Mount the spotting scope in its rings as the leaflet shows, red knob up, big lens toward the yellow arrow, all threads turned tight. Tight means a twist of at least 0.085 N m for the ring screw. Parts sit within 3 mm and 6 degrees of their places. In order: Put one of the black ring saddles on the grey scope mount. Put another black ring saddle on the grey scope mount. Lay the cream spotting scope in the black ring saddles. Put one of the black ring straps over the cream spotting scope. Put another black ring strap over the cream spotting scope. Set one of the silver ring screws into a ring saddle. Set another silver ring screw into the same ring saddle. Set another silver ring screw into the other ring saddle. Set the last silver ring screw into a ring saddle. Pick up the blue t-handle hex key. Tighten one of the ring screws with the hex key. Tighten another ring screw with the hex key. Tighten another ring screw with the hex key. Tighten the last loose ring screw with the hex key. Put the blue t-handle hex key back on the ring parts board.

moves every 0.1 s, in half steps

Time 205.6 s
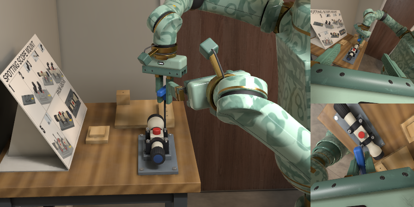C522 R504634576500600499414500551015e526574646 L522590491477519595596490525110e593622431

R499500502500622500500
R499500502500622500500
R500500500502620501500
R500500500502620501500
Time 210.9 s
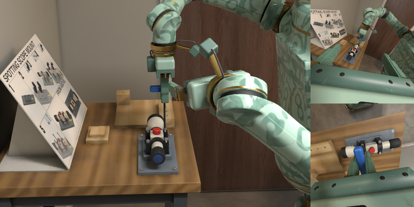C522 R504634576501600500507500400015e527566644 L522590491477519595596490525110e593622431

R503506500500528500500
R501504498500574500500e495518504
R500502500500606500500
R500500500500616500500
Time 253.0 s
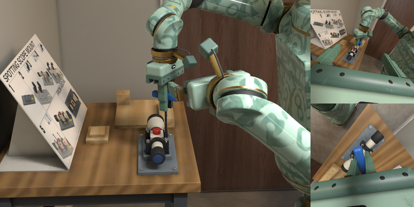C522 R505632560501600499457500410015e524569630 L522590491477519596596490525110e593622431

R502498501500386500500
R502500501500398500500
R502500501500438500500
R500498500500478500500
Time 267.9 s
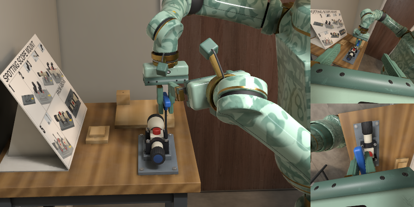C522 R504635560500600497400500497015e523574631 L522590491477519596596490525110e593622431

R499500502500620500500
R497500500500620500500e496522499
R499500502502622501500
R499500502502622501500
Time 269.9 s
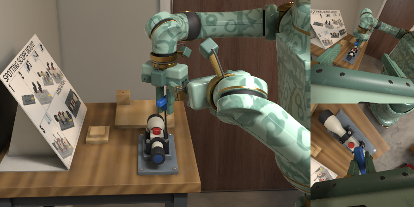C522 R504635560502600502589499454015e521594628 L522590491477519595596490525110e593622431

R500488500502472501500
R500486500500440500500
R500490500500410500500
R500496500500392500500
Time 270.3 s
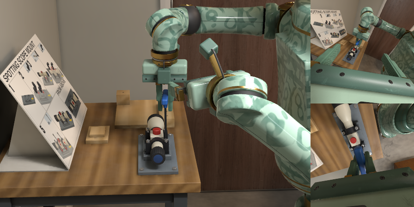C522 R504633560500600503600500503015e521589628 L522590491477519596596490525110e593622431

R500498500500384500500e501478506
R500498500500380500500
R500498500500380500500
R500498500500380500500
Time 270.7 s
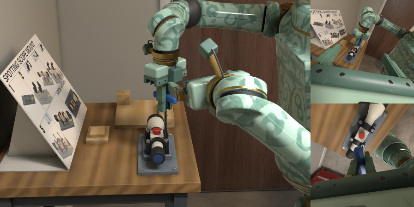C522 R504633560498600502561500579015e521584629 L522590491477519596596490525110e593622431

R501498498500380497500
R501498498500380497500
R501500498500380500500
R500500500500380500500
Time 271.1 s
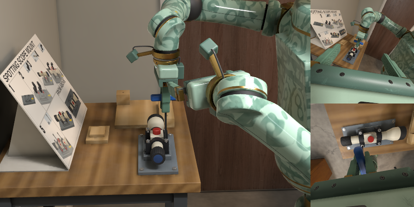C522 R504633560497600500477499597015e522579630 L522590491477519596596490525110e593622431

R503498500500378500500
R503498500498378499500e502490504
R503498500498380499500
R501498498498380499500
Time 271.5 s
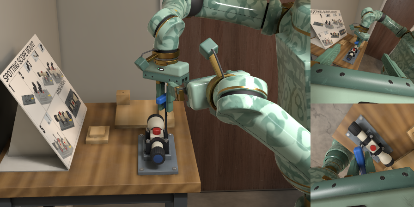C522 R504633559499600498410500543015e522576631 L522590491477519595596490525110e593622431

R502498501500380500500
R502500501501378498500
R503498500501378498500
R504498501500380500500
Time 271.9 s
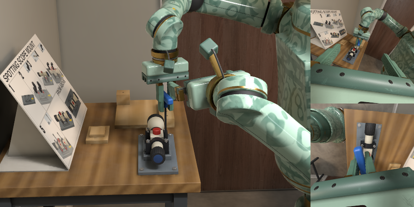C522 R504633559501600498410500457015e523572630 L522590491477519596596490525110e593622431

R503500502498380499500
R500500503501378498500
R502498501501380498500
R502498501500384500500
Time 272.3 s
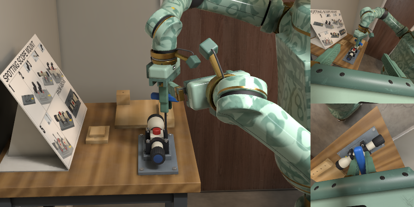C522 R505633560502600500477500403015e524569629 L522590491477519596596490525110e593622431

R500498503498398499500
R500500503501438498500
R502500501500478500500
hold
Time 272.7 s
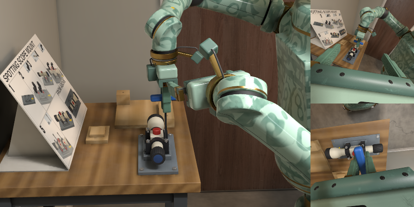C522 R505633560502600500514500401015e524568628 L522590491477519596596490525110e593622431

hold
R500498500
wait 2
R502502501
R502504501
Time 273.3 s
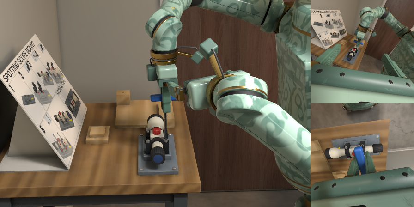C522 R505634560502600500514500401015e524568628 L522590491477519596596490525110e593622431

R502506501498502499500
R500506500498528499500
R500504500500572500500e495520506
R501502498500606500500
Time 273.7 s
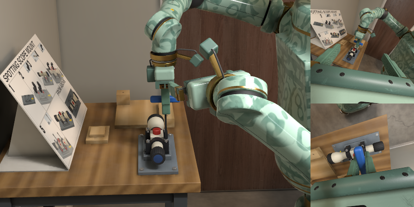C522 R505635560503600499490500401015e523570629 L522590491477519595596490525110e593622431

R500502500499618502500
R500502500500620500500
R498502499500620500500
R498502499500622500500
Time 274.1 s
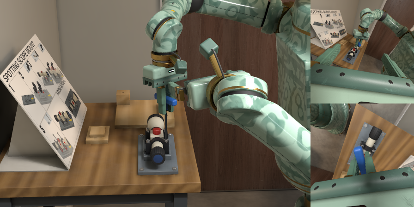C522 R505635560502600497417500444015e523573631 L522590491477519595596490525110e593622431

R500502500500622500500
R499500502500622500500
R499500502500620500500
R499500502500620500500
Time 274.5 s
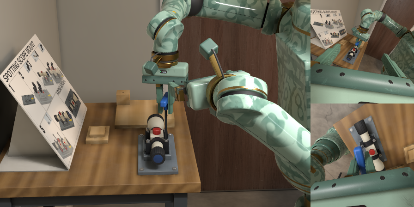C522 R504635560500600497405501530015e522576632 L522590491477519596596490525110e593622431

R499500502502620501500
R499500502502622501500
R499500502500622500500e495526496
R499500502500622500500
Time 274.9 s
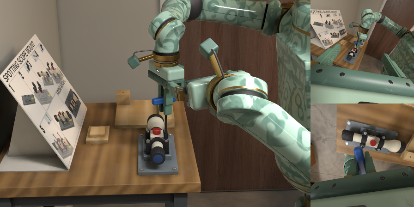C522 R504635560498600499464500593015e522580631 L522590491477519595596490525110e593622431

R500500503500620500500
R502500501500620500500
R502500501500622500500
R502500501500622500500
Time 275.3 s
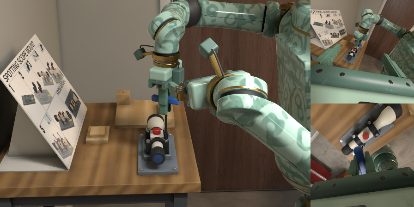C522 R504635560498600501550500586015e521584630 L522590491477519595596490525110e593622431

R502500501500620500500
R500500500500620500500
R500500500500620500500
R500500500499620502500e499536494
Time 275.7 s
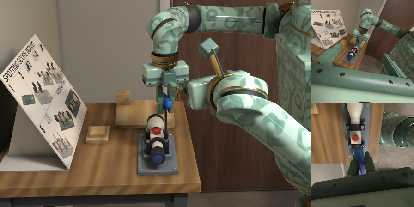C522 R504635560500600503599499515015e521589629 L522590491477519595596490525110e593622431

R500500500499618502500
R500500500499592502500
R500500500499546502500
hold
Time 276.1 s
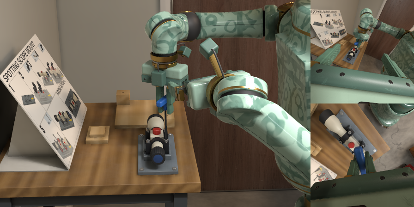C522 R504635560502600502588499453015e521594628 L522590491477519595596490525110e593622431

hold
R500494500499486502500
R500486500499470502500
R499486502499442502500
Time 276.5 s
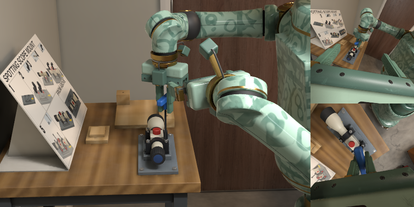C522 R504634560501600502593500462015e521593628 L522590491477519596596490525110e593622431

R502492501500412500500
R500496500500392500500
R498498499500384500500
R498498499500380500500
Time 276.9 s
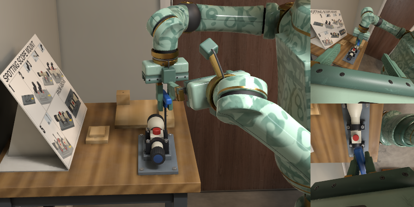C522 R504633560499600502594500535015e521587629 L522590491477519596596490525110e593622431

R500498500500380500500
R500498500500380500500
R501498498500378500500e502484504
R501498498499380502500
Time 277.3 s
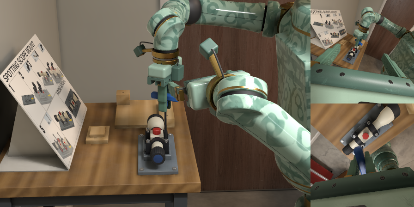C522 R504633560498600501532500595015e521582630 L522590491477519596596490525110e593622431

R501500498499380502500
R501498498500378500500
R503498500500378500500
R503498500500380500500
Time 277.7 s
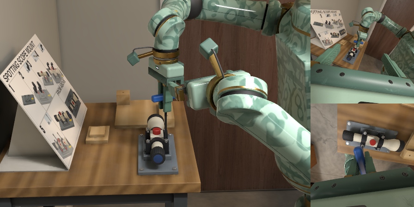C522 R504633560498600498446500584015e522578631 L522590491477519596596490525110e593622431

R503500500500380500500
R503500500500380500500
R503498500500380500500
R502498501500380500500
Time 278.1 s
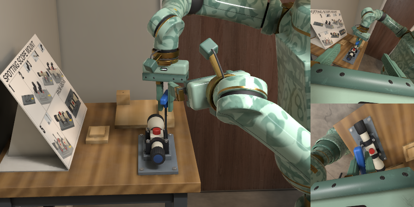C522 R504633559499600497401500511015e523574631 L522590491477519596596490525110e593622431

R502498501500378500500
R503500502500378500500
R502498501500380500500
R502498501500380500500e501496496
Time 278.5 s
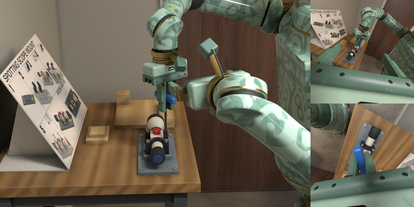C522 R505633560501600498429499429015e523571630 L522590491477519596596490525110e593622431

R502500501500380500500
R502500501501386498500
R502500501501400498500
R502498501500438500500
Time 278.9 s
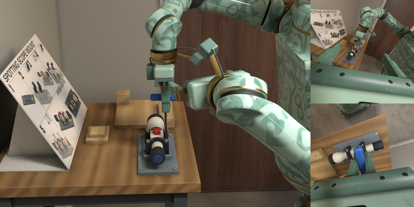C522 R505633560503600500504500400015e524569629 L522590491477519596596490525110e593622431

R500498503500476500500
hold
R502500501500500500500
hold
R502502501
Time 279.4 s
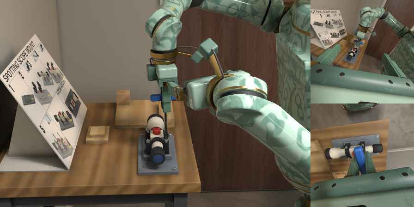C522 R505633560503600500514500401015e524569629 L522590491477519596596490525110e593622431

R502506501
R502508501
R501508498500508500500
R501506498500540500500
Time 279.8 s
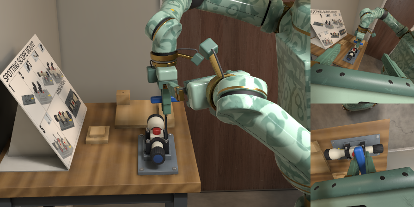C522 R505635560503600500512499401015e524570629 L522590491477519595596490525110e593622431

R500502500500576500500
R500500500500602500500
R500500500500614500500
R500500500500620500500
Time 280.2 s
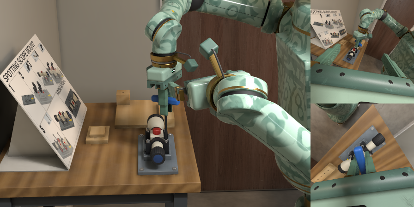C522 R505635560502600498446500416015e523572630 L522590491477519595596490525110e593622431

R500500500500620500500
R500500500500622500500
R500500500500622500500
R500500500500622500500e496520502
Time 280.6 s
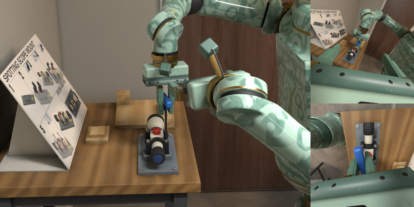C522 R504635560500600496401500489015e523575631 L522590491477519595596490525110e593622431

R499500502500622500500
R499500502500620500500
R499500502500620500500
R499500502500620500500
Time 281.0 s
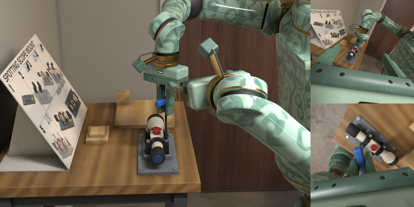C522 R504635560498600497429501570015e522578632 L522590491477519595596490525110e593622431

R499500502500622500500
R499500502500622500500
R500500503500622500500e496524492
R500500503500620500500
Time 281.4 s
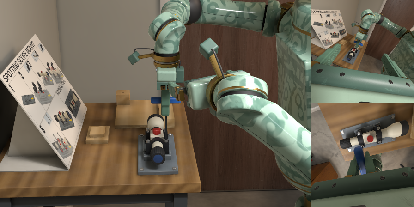C522 R504635560497600500511501599015e521582631 L522590491477519596596490525110e593622431

R502500501500622500500
R502500501500622500500
R502500501500620500500
R502500501500620500500
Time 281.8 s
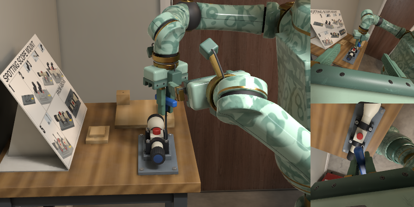C522 R504635560499600502584500554015e521587630 L522590491477519596596490525110e593622431

R502500501500618500500
R502500501500610500500e499534494
R500500500500598500500
R500500500500582500500
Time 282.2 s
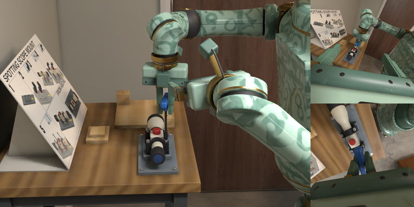C522 R504636560501600503597500477015e521593628 L522590491477519595596490525110e593622431

R500500500499564502500
R500500500499548502500
R500500500499534502500
R500500500499520502500
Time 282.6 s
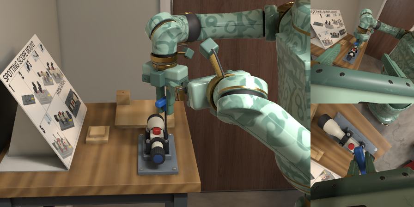C522 R505636560502600502582500443015e521596628 L522590491477519595596490525110e593622431

hold
hold
R500500500500488500500
R499498502500476500500
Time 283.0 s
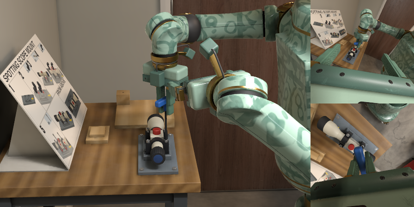C522 R505636561502600502582500443015e521596628 L522590491477519595596490525110e593622431

R500492503499478502500
R502484501499482502500
R500480500502458501500
R500482500502428501500
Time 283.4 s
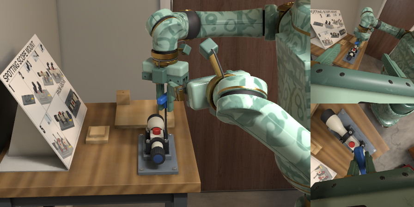C522 R504633561501600502593500462015e521592628 L522590491477519596596490525110e593622431

R500482500500404500500
R499484502500392500500
R496484505500386500500
R495484506500386500500
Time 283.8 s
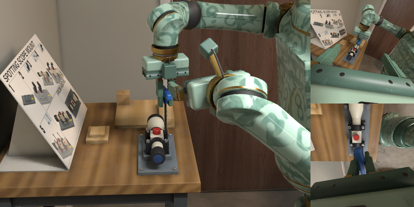C522 R504630561499600502593500537015e521584630 L522590491477519596596490525110e593622431

R490488510500386500500
R487492515500386500500
R484494518500386500500e505486521
R485496521500386500500e505488521
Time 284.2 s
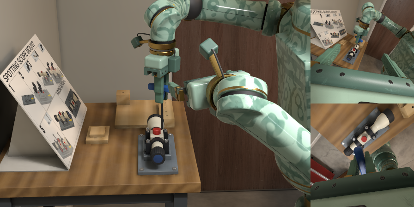C522 R501628564497600500534501594015e522579633 L522590491477519596596490525110e593622431

R482500524500384500500
R481498526500384500500
R482498524499384502500
R482498524499386502500
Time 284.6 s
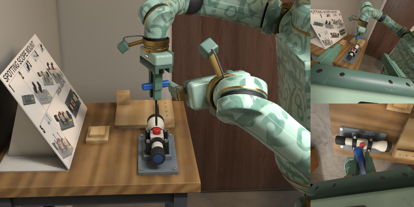C522 R497628569497600498451500587015e523575638 L522590491477519596596490525110e593622431

R482500524500386500500
R483500523500384500500
R486500519500386500500
R489502519500386500500
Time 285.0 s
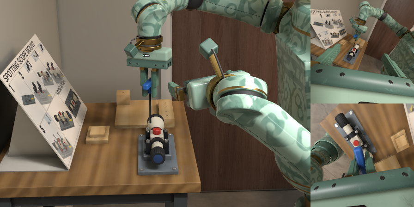C522 R493628573499600496402500521015e525572641 L522590491477519596596490525110e593622431

R494504515502386501500
R494508511500384500500
R498510506500384500500
R500510503500388500500
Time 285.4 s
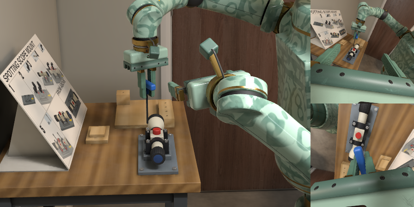C522 R492630576501600497419499441015e525571641 L522590491477519596596490525110e593622431

R503508502500398500500
R502508501500416500500
R502504501500452500500
R502500501500482500500
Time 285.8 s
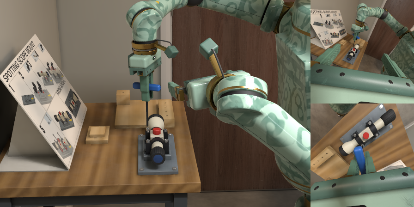C522 R492632576502600498466499406015e525570640 L522590491477519596596490525110e593622431

hold
hold
R501506498
R501512498
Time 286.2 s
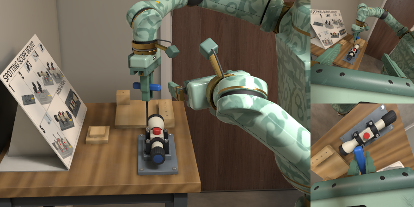C522 R492632576502600498467499406015e525570640 L522590491477519595596490525110e593622431

R500512500
R500508500500508500500
R500504500500536500500
R501502498500568500500
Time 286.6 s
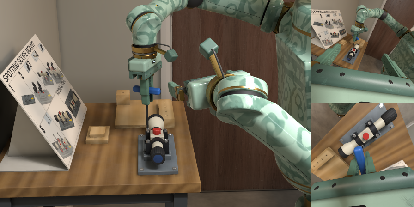C522 R492634576503600498457500410015e525571640 L522590491477519595596490525110e593622431

R500502500500596500500
R498502499500612500500e497522508
R498502499500620500500
R498502499499622502500
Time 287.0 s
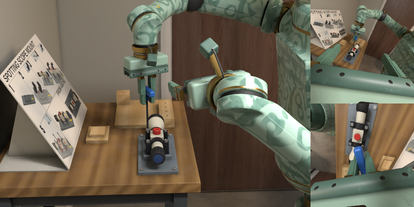C522 R492634575501600497406500466015e524574641 L522590491477519596596490525110e593621431

R499502502499622502500
R499502502499622502500
R499502502500622500500
R499502502500622500500
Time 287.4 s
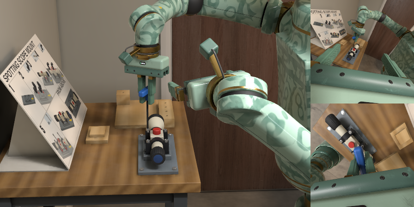C522 R492634576498600497415500552015e524577642 L522590491477519596596490525110e593621431

R499502502500622500500
R499502502500622500500
R499502502500620500500
R500502503502620501500
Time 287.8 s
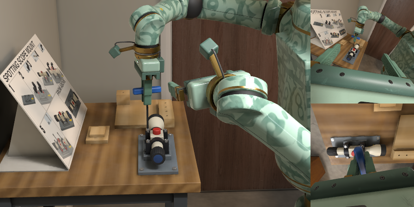C522 R491634576497600499487500599015e524580642 L522590491477519595596490525110e593621431

R500502503500622503500
R500502503499622502500
R502502501500622500500e494528491
R502502501500622500500
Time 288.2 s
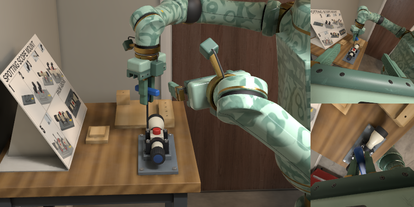C522 R491634576497600502569500572015e523584641 L522590491477519595596490525110e593622431

R502500501500622500500
R502500501499622502500
R502500501499620502500
R500500500499618502500
